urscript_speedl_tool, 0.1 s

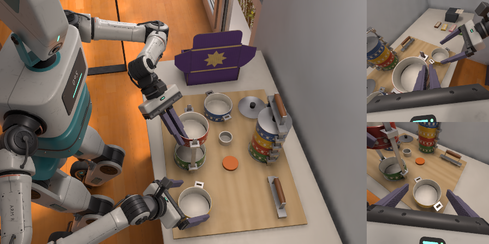R 48 1087 480, 59 70 41, 57 0 -82, 128. L 18 985 640, 49 71 -50, -71 0 -70, 9. Base. Camera 1176, 2 81 58, 100 -2 0

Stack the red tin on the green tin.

speedl(in_tool([0.000, 0.000, 0.000, 0.00, 0.00, 0.00]), a=5) # right
rq_move(0) # right
speedl(in_tool([-0.138, -0.002, 0.151, 0.00, 0.00, 0.00]), a=5) # left
rq_move(255) # left
set_base([0.000, 0.000, 0.00])
